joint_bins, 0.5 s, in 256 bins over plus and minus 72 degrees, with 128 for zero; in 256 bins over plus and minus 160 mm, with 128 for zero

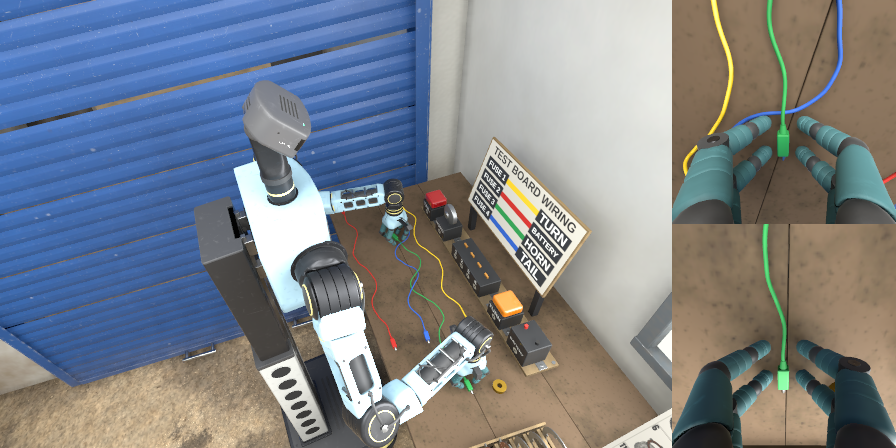R joints -9 36 -11 107 32 -89 23, 358 -310 818, 0 0 -100, 100 -8 0, 26, tips 19 -21 131, 19 21 131, -19 21 131, -19 -21 131. L joints 5 21 -18 96 21 -94 30, 414 235 815, 0 0 -100, -98 -18 0, 26, tips 18 21 131, 19 -21 131, -19 -21 131, -19 21 131. Torso joints 805. Base. Camera 11 -684 1922, 15 69 -71, 93 -34 -14

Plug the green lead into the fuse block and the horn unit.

128 128 128 127 128 128 128 59 128 128 128 128 128 128 128 128 128 128 128 128 129 127 127 127 128 128 128 58 128 128 128 128 128 128 128 128 128 128 128 128 128 128 128 128
